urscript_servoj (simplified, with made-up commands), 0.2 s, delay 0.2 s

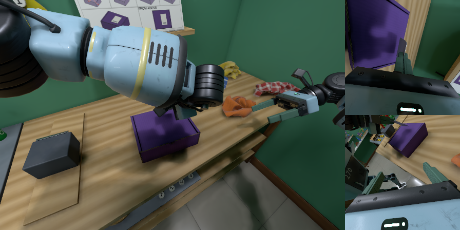R joints 93 56 -51 72 134 -90 -54, 556 -311 944, -6 90 -43, 91 -13 -40, 105. L joints 147 -2 -114 89 -103 90 23, 580 13 959, 60 39 -70, 66 26 71, 0. Torso joints 344. Base. Head 0 43. Camera 218 0 1250, 73 0 -68, 0 -100 0
right: servoj([1.6225, 0.9815, -0.8825, 1.2546, 2.3456, -1.5677, -0.9359])
right: rq_move(11)
left: servoj([2.5632, -0.0375, -1.9919, 1.5515, -1.7963, 1.5721, 0.4061])
left: rq_move(254)
set_torso([0.344])
set_base([0.000, 0.000, 0.0000])
set_head([0.0008, 0.7517])

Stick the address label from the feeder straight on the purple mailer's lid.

left: servoj([2.5191, -0.0574, -2.0300, 1.5499, -1.8457, 1.5529, 0.4561])
left: rq_move(255)
set_head([-0.0021, 0.7506])
